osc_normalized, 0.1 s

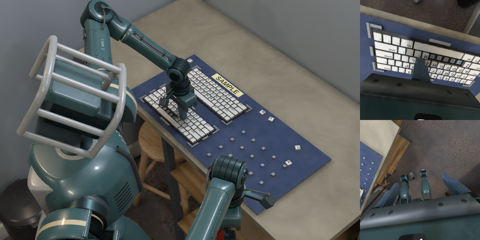R 390 -146 289, 0 0 -100, 0 -100 0, 110. L 239 462 33, 0 0 -100, -65 76 0, 0. Base. Camera 385 -846 1395, -8 68 -72, 100 4 -7

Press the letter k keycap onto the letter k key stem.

[0.000, 0.000, 0.000, 0.000, 0.000, 0.000, -1.00, 0.001, 0.001, -0.020, -0.002, 0.004, 0.000, 1.00, 0.000, 0.000, 0.000]
